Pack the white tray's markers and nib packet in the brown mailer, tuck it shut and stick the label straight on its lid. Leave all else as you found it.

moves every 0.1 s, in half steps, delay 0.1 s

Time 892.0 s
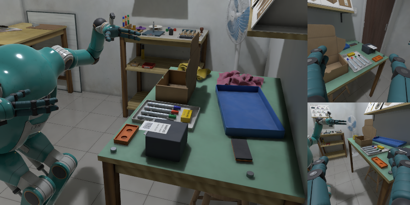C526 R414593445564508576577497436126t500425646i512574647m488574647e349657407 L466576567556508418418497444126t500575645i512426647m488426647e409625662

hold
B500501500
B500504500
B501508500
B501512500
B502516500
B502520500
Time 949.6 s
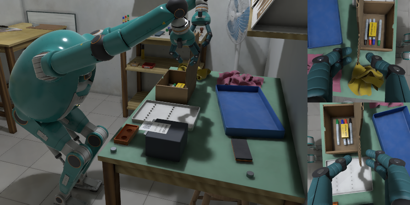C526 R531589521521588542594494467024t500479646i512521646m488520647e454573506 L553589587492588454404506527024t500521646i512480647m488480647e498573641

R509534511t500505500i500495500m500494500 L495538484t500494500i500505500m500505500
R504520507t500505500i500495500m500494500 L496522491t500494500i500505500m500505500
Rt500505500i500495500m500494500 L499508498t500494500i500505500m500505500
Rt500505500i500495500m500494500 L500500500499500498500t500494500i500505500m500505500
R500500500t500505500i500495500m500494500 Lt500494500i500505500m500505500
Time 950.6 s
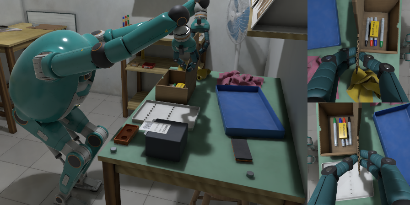C526 R532593523521588542594493466000t500491646i512508647m488508648e454577503 L552594585494588453404507526000t500508647i512491647m488490647e501579645

R492502506503530505500t500512494i500492496m500489495e483512463 L489502502500470507500t500483491i500512494m500512494e508514538
R490502507504536507500t500519489i500487493m500483492e476510461 L487500502500464507500t500478487i500516492m500517491
R488500508504538507500t500521488i500486493m500480490 L487500502500462507500
R490500507506538506500t500520489 L487500499500462507500t500480488m500518491
R491500508506536506500 L487500499498462508500t500480489
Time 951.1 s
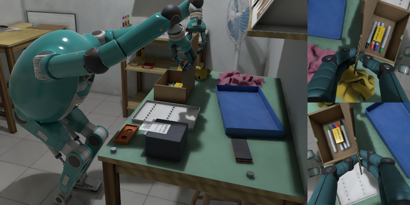C526 R530594524530588537578500438000t500492645i512506646m488508647e449580494 L550594585504588453400501494000t500505645i512492646m488490647e502583655

R491500508506536506500 L486500497496464508500
R492500510508538504500i500488494 L488500496496464508500
R493502512508538504500 L487500494498462508500
R493502512508538504500 L488500493496462508500
R494502513509538503500 L487502492494462506500
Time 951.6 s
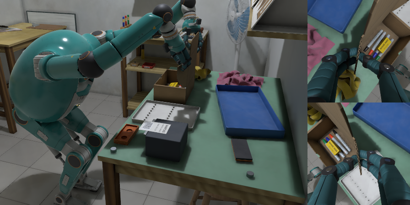C526 R528593527538588530551507414000t500492645i512506646m488507647e445581489 L546594585514588454409494459000t500505645i512492646m488490646e502586661

R496502512508536502500 L489502491494464506500
R496502512508536502500 L489502491494464509500
R497502514510538501500 L489502491493462507500
R500502514510538501500e491496494 L491502489492462506500
R500502514510538501500e492494496 L492502488493464504500e500494507
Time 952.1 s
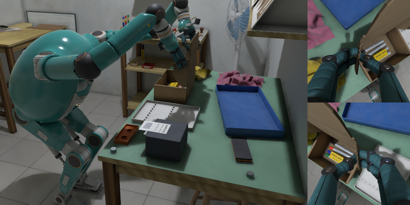C526 R526594529545586522522513403000t500492645i512506646m488507647e443581487 L544594583525586456427487433000t500506645i512492646m488490646e502587663

R500502514509538499500e496498498 L492502488493464504500
R502502513509536499500e497498499 L492502488492462506500
R502502513511536498500 L492502488491462504500
R502502513509538496500 L494502487489464502500
R503502512509538496500 L496502486491464501500
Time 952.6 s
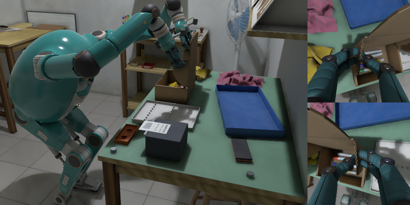C526 R526594533553584510484522404000t500492645i512506645m488507647e443579487 L542594581537584461458478412000t500506646i512493646m488491646e502585663

R502502513508534494500 L494504487491466501500
R484510513504518488500 L481510496488480493500
R467518512500502481500 L467518508487498484500
R462526511497496478500 L460526512490506481500
R462530511497494478500 L460532512491506479500
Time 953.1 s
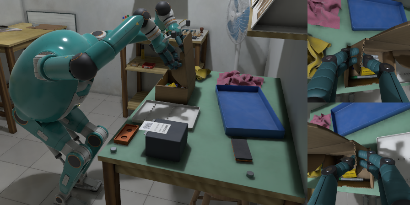C526 R521597536565576504474527407000t500491645i512505645m488507647e438582482 L536597581551576459468472409000t500506646i512493645m488491646e501589670

R466536510497492478500i500490496e460518464 L464536512491506479500t500479488i500513495
R468540509497492478500 L466540510491508482500
R471544507497494481500 L469546508491508482500e486524548
R477546508497492481500 L474548508492508481500e485526543
R481550508494492480500e481560479 L477552508493508483500e489546534
